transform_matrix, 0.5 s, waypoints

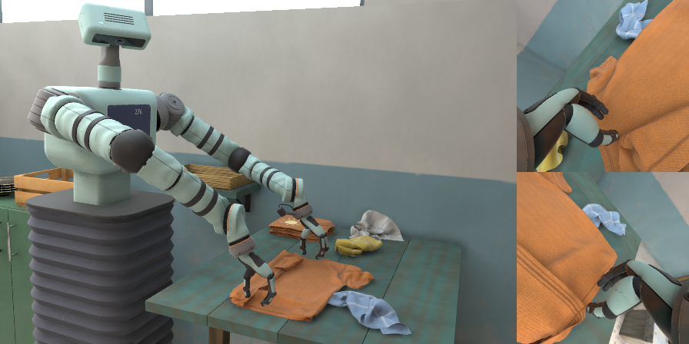R 539 -101 835, -15 0 -99, 99 0 -15, 32, tips 13 17 105, 18 61 105, 3 62 105. L 565 246 844, -14 0 -99, -99 -2 14, 30, tips 13 -18 104, 18 -61 105, 4 -60 105. Base. Camera 981 -1110 1324, -40 90 -16, 91 41 3
right matrix: -0.001 0.989 -0.147 0.539 1.000 0.001 0.003 -0.101 0.003 -0.147 -0.989 0.835; gripper: 0.032; thumb: 0.013 0.017 0.105; index: 0.018 0.061 0.105; middle: 0.003 0.062 0.105
left matrix: 0.017 -0.991 -0.135 0.565 -1.000 -0.017 0.001 0.246 -0.003 0.135 -0.991 0.844; gripper: 0.030; thumb: 0.013 -0.018 0.104; index: 0.018 -0.061 0.105; middle: 0.004 -0.060 0.105
base: 0.000 0.000 0.000

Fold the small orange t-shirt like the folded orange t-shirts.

right matrix: -0.001 0.996 0.089 0.608 1.000 0.001 0.002 -0.090 0.002 0.089 -0.996 0.918; middle: 0.004 0.062 0.105
left matrix: 0.139 -0.980 0.140 0.643 -0.990 -0.138 0.014 0.230 0.005 -0.141 -0.990 0.929; middle: 0.004 -0.061 0.105
base: 0.001 0.000 0.000
